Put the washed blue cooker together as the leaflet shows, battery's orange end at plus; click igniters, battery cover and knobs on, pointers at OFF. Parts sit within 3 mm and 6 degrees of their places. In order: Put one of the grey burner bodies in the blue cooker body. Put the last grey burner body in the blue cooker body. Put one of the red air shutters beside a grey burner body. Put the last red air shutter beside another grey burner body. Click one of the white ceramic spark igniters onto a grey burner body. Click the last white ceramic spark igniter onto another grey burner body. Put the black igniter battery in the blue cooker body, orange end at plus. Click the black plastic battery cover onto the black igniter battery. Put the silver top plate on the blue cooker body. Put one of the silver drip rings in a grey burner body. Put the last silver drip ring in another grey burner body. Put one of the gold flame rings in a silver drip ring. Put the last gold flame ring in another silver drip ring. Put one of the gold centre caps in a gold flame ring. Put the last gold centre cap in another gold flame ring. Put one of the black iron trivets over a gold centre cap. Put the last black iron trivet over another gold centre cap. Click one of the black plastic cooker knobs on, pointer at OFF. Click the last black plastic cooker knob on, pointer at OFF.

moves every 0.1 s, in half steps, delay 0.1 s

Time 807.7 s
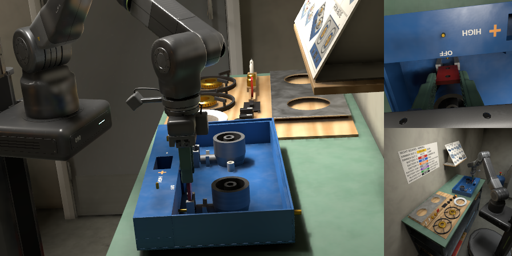C519 R484621527500600500506500600033e446514597

R499506503
R499508503
R499508503
R499508503
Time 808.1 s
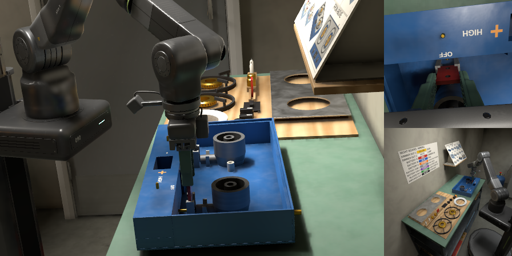C519 R484623527500600500506500600033e447515597

R499508503
R499510503
R499510503
R499510503
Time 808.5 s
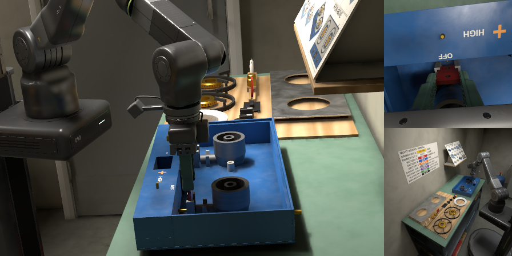C519 R484625527500600500506500600033e447516596

R499508503
R499508503
R499508503
R499508503
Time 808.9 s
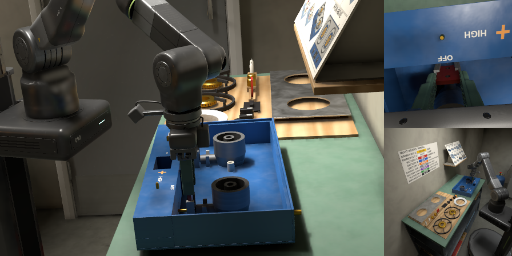C519 R484628527500600500506500600033e448517596

R499508503
R499508503
R499510503
R499508503
